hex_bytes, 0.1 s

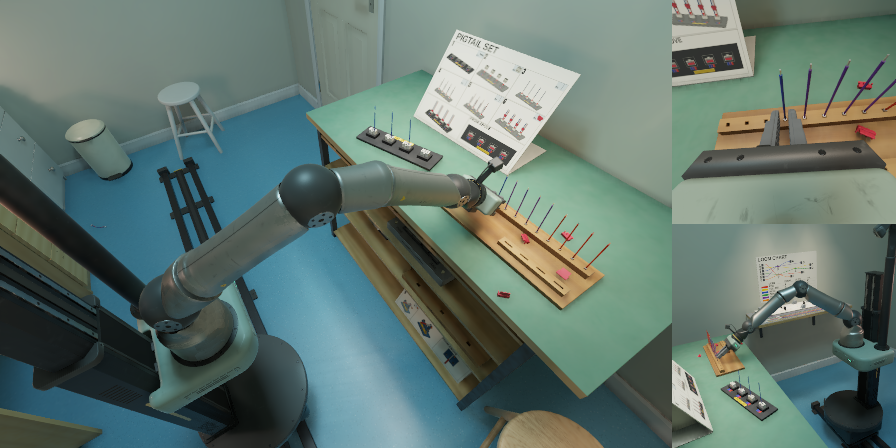R 379 641 596, 72 56 41, 50 0 -87, 12. Base. Camera 697, -6 77 64, 100 8 0

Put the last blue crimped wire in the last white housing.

8057FE804800800800E42800800800
